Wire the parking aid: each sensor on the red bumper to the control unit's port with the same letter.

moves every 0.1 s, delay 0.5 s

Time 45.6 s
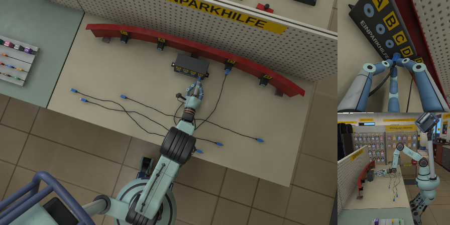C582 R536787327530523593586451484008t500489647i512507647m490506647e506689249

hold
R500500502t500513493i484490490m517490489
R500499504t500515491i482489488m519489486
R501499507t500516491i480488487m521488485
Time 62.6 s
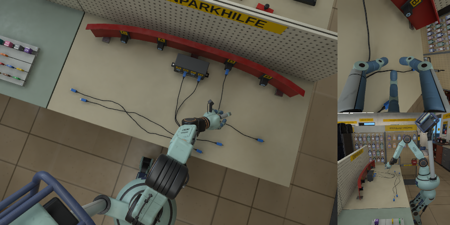C582 R570778283575562525557461427030t500477647i520512646m480512646e498666228

R539508476500518503500
R534511480500516503500
R527513485501514503500
R516509491
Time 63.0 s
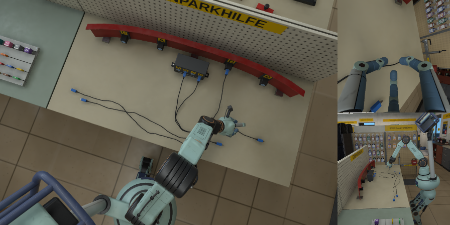C582 R584779272576565506540462416030t500477647i520512646m480512646e505669229

R505503497500502500500
hold
hold
R510506497
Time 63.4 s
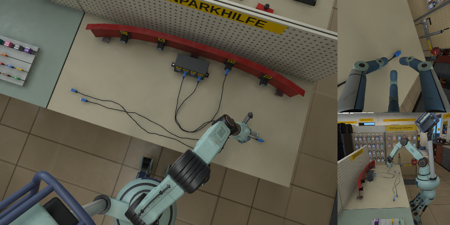C582 R603783260570569484515464408030t500477647i520512646m480512646e515676231

R520511494500501500500
R522514493
R519514494
R513513495
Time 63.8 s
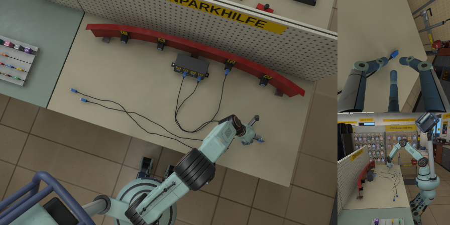C582 R607786258568570480509465407030t500477647i520512646m480512646e519679231

R507511498
R503508499
R501505499
Rt500498501
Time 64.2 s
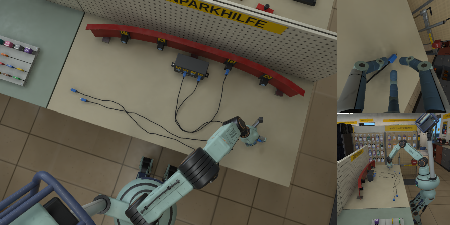C582 R613790256568571479508465407030t500477647i520512646m480512646e523683232

R500504499t500502501i496498500m503497500
hold
Rt500503501i496498500
Rt500503501i496497500m503497501
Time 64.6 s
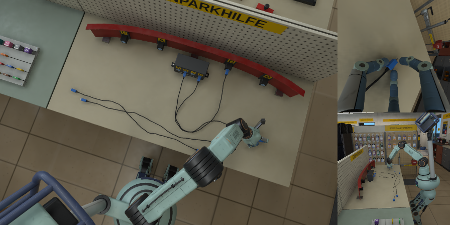C582 R617794255568570479508465407029t500478646i520512646m480512646e527686232

Rt500503501i496497500
Rt500503501i496497500m503497500
Rt500498501i495498500m499499500
Ri495498500
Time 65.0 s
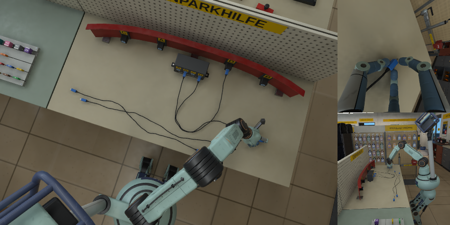C582 R617794255568570480508465407023t500482646i518510647m483511646e527686232

Ri495498500
Ri495497500
Ri495497500
Rt500501500i497498498m503497499
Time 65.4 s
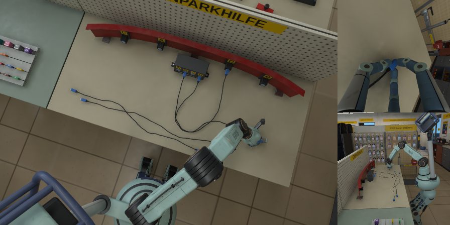C582 R617794255568570480508465407015t500486646i513507647m486509647e527687232

Rt500505498i493496495m507495497
hold
R500502500t500505498i492495495m506496497
R500499500i491495495m507495496
